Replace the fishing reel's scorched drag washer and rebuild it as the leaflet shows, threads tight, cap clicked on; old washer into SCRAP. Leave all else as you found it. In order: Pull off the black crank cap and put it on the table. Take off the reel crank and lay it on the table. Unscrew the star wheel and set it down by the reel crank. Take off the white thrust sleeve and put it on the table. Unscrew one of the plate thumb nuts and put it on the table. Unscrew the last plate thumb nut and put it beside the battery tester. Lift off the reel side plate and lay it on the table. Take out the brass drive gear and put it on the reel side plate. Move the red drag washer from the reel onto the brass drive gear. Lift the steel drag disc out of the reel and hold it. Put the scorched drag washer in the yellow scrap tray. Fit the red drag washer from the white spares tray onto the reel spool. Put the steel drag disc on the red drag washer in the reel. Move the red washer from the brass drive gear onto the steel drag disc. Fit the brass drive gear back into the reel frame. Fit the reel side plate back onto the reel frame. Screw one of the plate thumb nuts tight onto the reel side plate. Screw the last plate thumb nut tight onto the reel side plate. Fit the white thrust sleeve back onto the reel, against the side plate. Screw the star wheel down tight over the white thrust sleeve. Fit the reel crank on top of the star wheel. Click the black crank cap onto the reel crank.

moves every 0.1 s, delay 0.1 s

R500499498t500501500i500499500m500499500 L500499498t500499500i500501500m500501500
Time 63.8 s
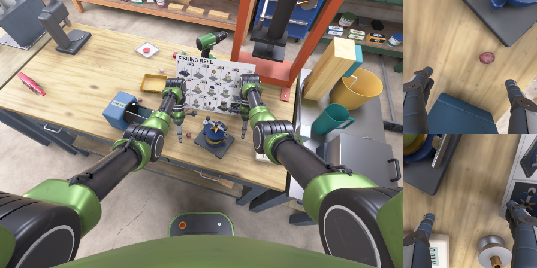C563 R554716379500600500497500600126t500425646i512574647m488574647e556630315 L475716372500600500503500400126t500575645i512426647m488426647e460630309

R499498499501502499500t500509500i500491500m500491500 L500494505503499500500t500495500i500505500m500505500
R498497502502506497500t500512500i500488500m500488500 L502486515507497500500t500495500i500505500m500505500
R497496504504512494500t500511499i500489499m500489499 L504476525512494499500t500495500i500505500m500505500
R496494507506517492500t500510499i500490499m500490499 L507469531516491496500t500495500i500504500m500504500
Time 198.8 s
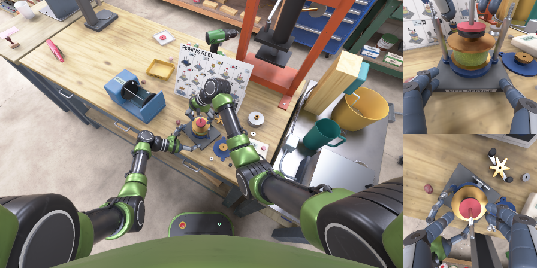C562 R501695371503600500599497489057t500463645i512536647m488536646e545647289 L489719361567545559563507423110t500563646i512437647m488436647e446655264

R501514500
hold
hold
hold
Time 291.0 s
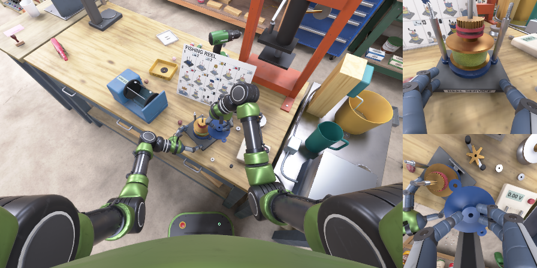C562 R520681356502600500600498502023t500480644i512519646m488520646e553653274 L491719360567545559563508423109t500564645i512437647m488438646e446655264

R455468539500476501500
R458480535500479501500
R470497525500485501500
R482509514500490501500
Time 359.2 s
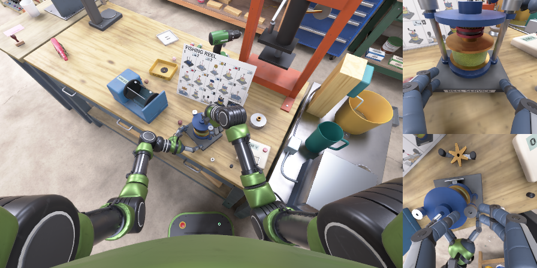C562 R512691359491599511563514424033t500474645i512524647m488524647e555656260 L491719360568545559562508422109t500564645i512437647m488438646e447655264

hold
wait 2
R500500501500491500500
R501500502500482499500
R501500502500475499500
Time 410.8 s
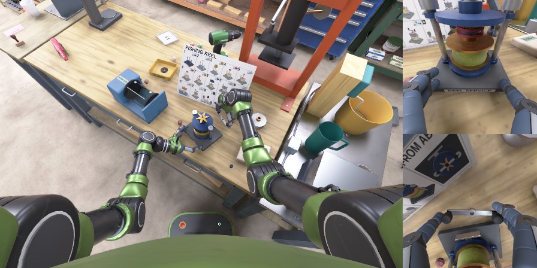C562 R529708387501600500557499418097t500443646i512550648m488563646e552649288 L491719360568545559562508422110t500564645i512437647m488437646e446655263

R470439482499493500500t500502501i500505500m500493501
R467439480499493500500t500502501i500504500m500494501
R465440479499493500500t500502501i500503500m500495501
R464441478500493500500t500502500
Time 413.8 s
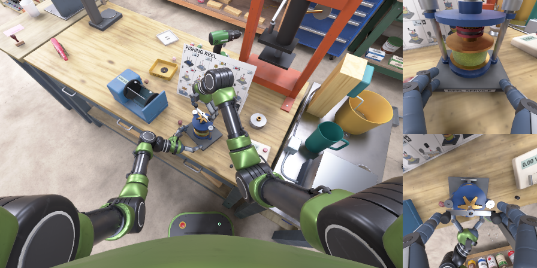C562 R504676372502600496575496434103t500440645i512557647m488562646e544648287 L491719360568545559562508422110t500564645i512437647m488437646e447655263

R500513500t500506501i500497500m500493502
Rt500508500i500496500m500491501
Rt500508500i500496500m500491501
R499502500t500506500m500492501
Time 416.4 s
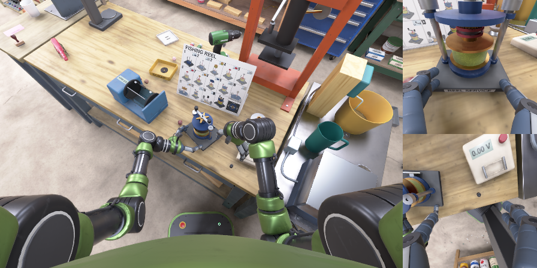C562 R534688329501600499574499433118t500432645i512566646m488566647e560655235 L491719360568545559562508422110t500563645i512437647m488437646e446655264

R510565484
R507561490
R504551495
R502539498
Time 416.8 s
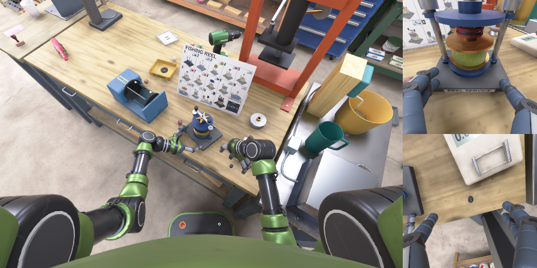C562 R538708324500600499574500432118t500432645i512566646m488566647e560654227 L491719360568545558562508422109t500563645i512437647m488437646e446655264

R500524500
hold
R499505500
hold
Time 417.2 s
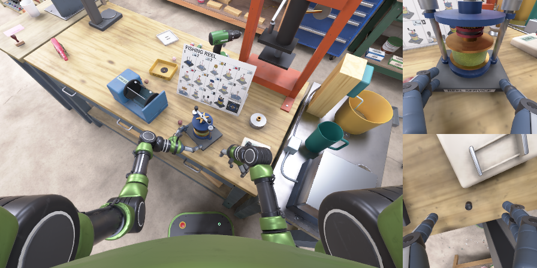C562 R538715324500600500574500432118t500432645i512566646m488566647e560654227 L491719360568545558562508422109t500563645i512437647m488437646e446655264

hold
hold
R500500501
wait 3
R498509501
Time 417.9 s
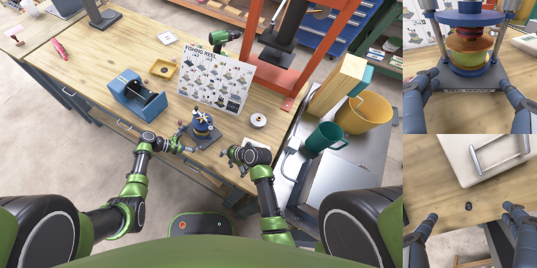C562 R538716324500600500574500432118t500432645i512566646m488566647e560654227 L491719360568545558562508422109t500563645i512437647m488437646e446655264

R498517501
R497521501
R498519500
R498513500
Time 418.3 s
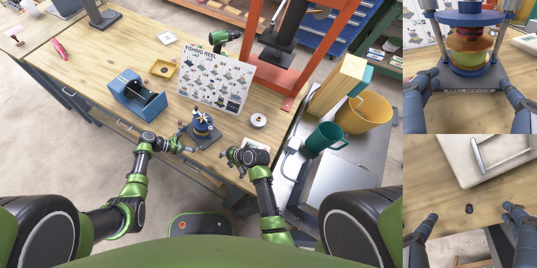C562 R538720324500600500574500432118t500432645i512566646m488566647e560654227 L491719360568545558562508422109t500563645i512437647m488437646e446655264

R499508500
hold
hold
hold
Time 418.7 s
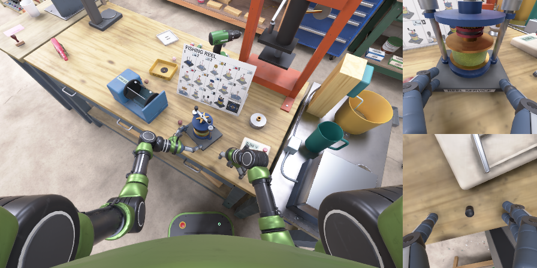C562 R538723324500600500574500432118t500432645i512566646m488566647e560654228 L491719360568545558562508422109t500563645i512437647m488437646e446655264

hold
Rt500509500i500491500m500491500
R500501500t500513500i500488500m500488500
Rt500512500i500488500m500488500
Rt500512500i500488500m500488500
Rt500513500i500488500m500488500
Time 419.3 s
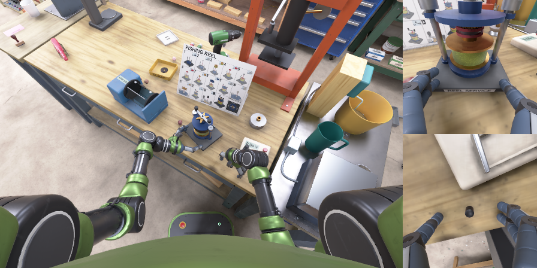C562 R538723324500600500574500432093t500445645i512554646m488554647e560654228 L491719360568545558562508422109t500563645i512437647m488437646e446655264

Rt500512500i500488500m500488500
Rt500512500i500488500m500488500
Rt500512500i500488500m500488500
Rt500512500i500488500m500488500
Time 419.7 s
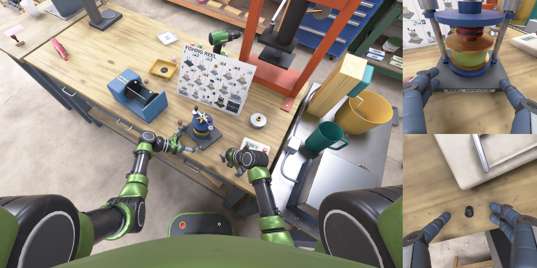C562 R538723324500600500574500432067t500458645i512541646m488542647e560654228 L491719360568545558562508422109t500563645i512437647m488437646e446655264

R499501501t500512500i500488500m500488500
Rt500512500i500488500m500488500
Rt500512500i500488500m500488500
Rt500512500i500488500m500488500
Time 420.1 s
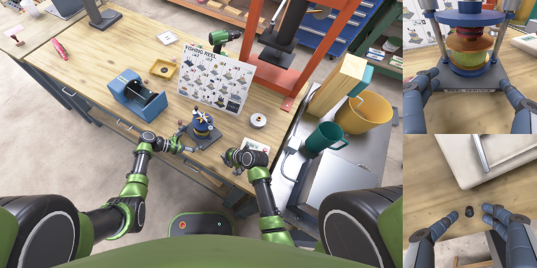C562 R538723324500600500574500432038t500472646i512527647m488528647e560654228 L491719360568545558562508422109t500563645i512437647m488437646e446655264

Rt500511500i500488500m500488500
Rt500504499i500497499m500497499
Rt500508497i500494498m500494498
Rt500511495i500492497m500491497
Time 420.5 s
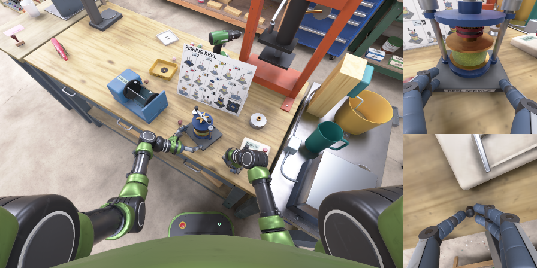C562 R538723324500600500574500432014t500485645i512515646m488516646e561654228 L491719360568545558562508422109t500563645i512437647m488437646e447655264

R500499501m500492498
R500492501t500507498i500492498
R499483502500498500500t500505499i500491497
R495468507500493500500
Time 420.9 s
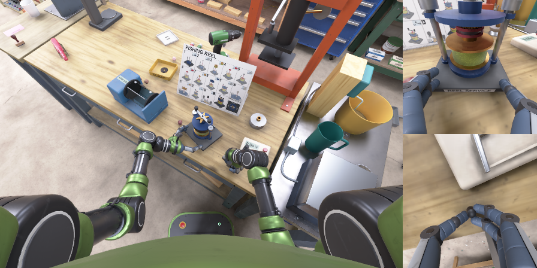C562 R538723324500600500574500432004t500490643i512515646m488508644e560654228 L491719360568545558562508422109t500563645i512437647m488437646e446655264

R490455513500487500500i500490497m500499500
R483445523500481500500t500506498
R477441531500477500500
R472441539500474500500
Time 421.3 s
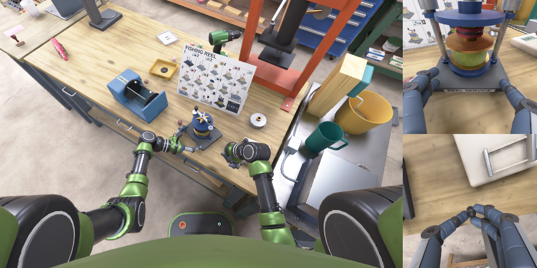C562 R535708328500600500582500443004t500490644i512514647m488507644e560655235 L491719360568545558562508422109t500563645i512437647m488437646e446655264

R469443543500474500500
R468444546500473500500t500504499
R466446547499474500500i500491497
R465448548499474500500t500503499m500501500
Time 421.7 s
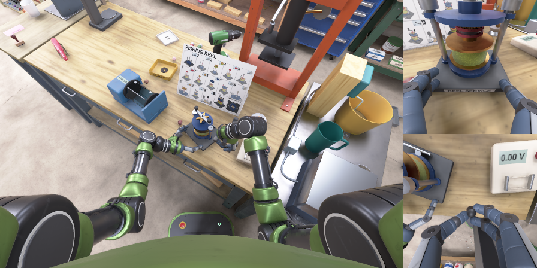C562 R525691341500600501595500469004t500490644i512514647m488507644e557656257 L491719360568545558562508422110t500563645i512437647m488437646e446655264

R464449549499474500500i500493498m500501501
R463451550500474500500t500502499m500502501
R463455551500474500500i500494498m500502501
R465467548500476500500t500501500
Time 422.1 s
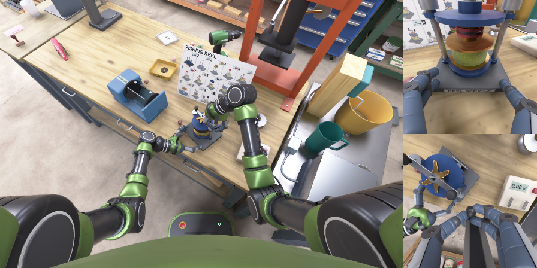C562 R515677354500600500600500493005t500489644i512514647m488508645e552653275 L491719360568545559562508422110t500563645i512437647m488437646e447655264

R468481543500479500500m500502501
R478499530500484500500
R487511518500490501500t500503499m500501500
R495513507i500495498
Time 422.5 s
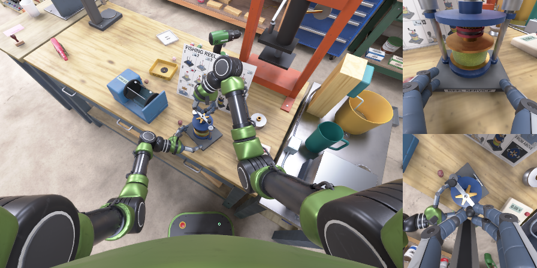C562 R505670368501600500598499518007t500488645i512513647m488510646e545644295 L491719360568545559562508422110t500564645i512437647m488438646e447655263

Rt500502499i500496498m500501500
R500504501i500496499
Ri500495498
Rt500504499i500494498m500498500
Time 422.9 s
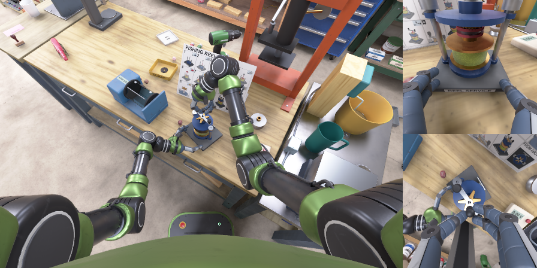C562 R504672369500600500598500521007t500488645i512513646m488510645e544644295 L491719360568545559562508422110t500564645i512437647m488437646e447655263

Rt500505498i500493497
Rt500506498
Rt500504499i500494498
Rt500503499
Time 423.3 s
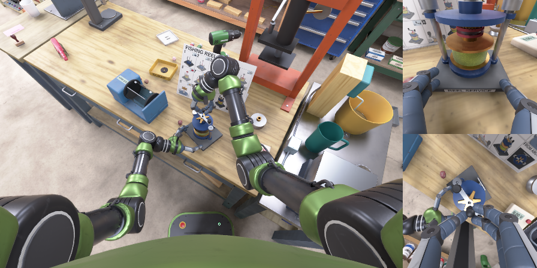C562 R504673370500600500598500521006t500489645i512513646m488509645e545644295 L491719360568545559562508422110t500564645i512437647m488437646e447655263

Rt500502499i500495498m500501500
Rt500501500i500496499m500502501
hold
Rt500501500m500502500
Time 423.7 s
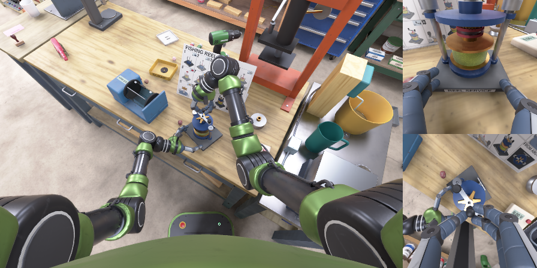C562 R504673370500600500598500521007t500488645i512514646m488510646e545644295 L491719360568545559562508422110t500564645i512437647m488437646e447655263

Ri500497499
Rm500502500
R499501500500499499500t500501500i500498500
R498508499501499498500i500498499
R497515498502499496500t500502499i500497499
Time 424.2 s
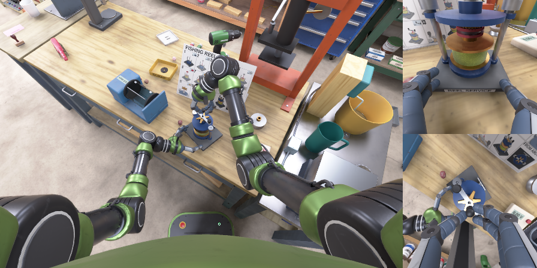C562 R504673370500600500598500521009t500487646i512514647m488512646e544644295 L491719360568545559562508422110t500564645i512437647m488437646e447655263

R497517498
R498516499
R499513500501500499500m500499500
R500512500t500503499i500496499
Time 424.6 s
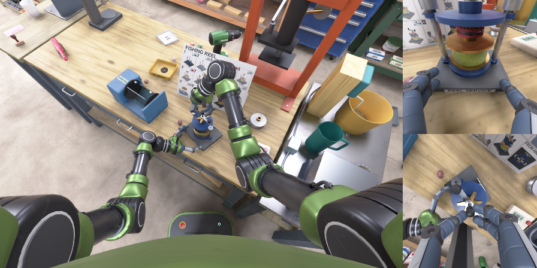C562 R503677369503600502598496522009t500487645i512514647m488512646e544645293 L491719360568545559562508422110t500564645i512437647m488437646e447655263

R500512500t500504499m500498500
R500511500
R500508500t500503499
Rt500501500m500501500
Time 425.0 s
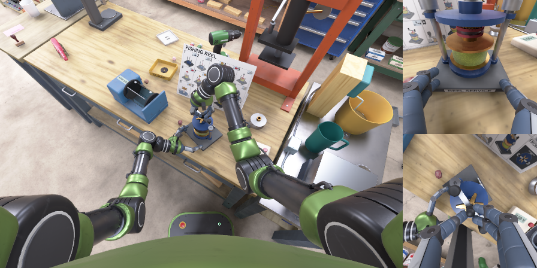C562 R503681369504600502598496522007t500488645i512514647m488510646e544646293 L491719360568545559562508422110t500564645i512437647m488437646e447655263

Ri500497499
hold
Rt500501499m500501500
hold
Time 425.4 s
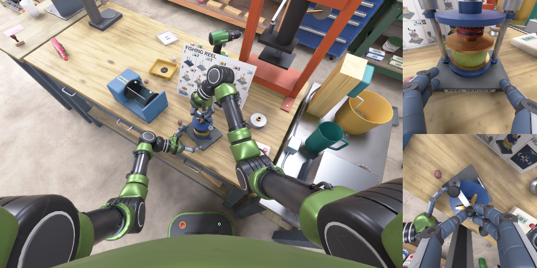C562 R503682369504600502598496522008t500488646i512514647m488511646e544646292 L491719360568545559562508422110t500564645i512437647m488437646e447655263

Rt500500499i500498499
Rt500501500i500499500
R499498500t500500501i500501500
R499489500t500498500i500503500m500502500
